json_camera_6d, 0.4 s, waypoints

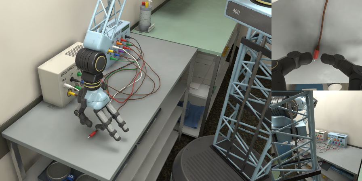R -164 143 1102, -3 89 46, 90 22 -36, 16, tips 0 -21 158, 30 125 157, 0 18 160, -30 122 159. Base. Camera 790, 4 -82 -57
{"arm": {"position": [-0.164, 0.143, 1.102], "rotation": [0.425, -0.404, 0.810, 0.904, 0.224, -0.363], "gripper": 0.016, "thumb": [0.000, -0.021, 0.158], "index": [0.030, 0.125, 0.157], "middle": [0.000, 0.018, 0.160], "ring": [-0.030, 0.122, 0.159]}, "base": [0.000, 0.000, 0.000]}

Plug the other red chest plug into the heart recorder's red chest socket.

{"arm": {"position": [-0.162, 0.173, 1.120], "rotation": [0.486, -0.381, 0.786, 0.873, 0.259, -0.414], "gripper": 0.016, "thumb": [0.000, -0.021, 0.158], "index": [0.030, 0.125, 0.157], "middle": [0.000, 0.019, 0.160], "ring": [-0.030, 0.126, 0.155]}, "base": [0.000, 0.000, 0.000]}
